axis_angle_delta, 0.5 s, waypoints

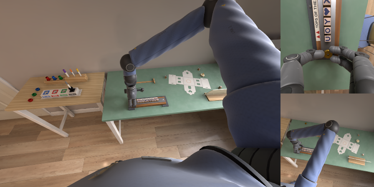R 585 -16 829, -1 0 -100, -99 10 1, 14, tips 0 -19 158, 15 15 160, -15 19 160. Base. Camera 132 -15 1505, 62 -8 -78, -14 -99 0

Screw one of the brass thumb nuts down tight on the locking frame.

position: -0.1 -0.1 0.1; rotation: -0.01 -0.01 -1.00 53.9; gripper: 1.4; thumb: 0.0 -0.1 -0.1; index: 0.0 0.2 -0.1; middle: 0.0 0.1 0.0
base: 0.0 0.0 0.0
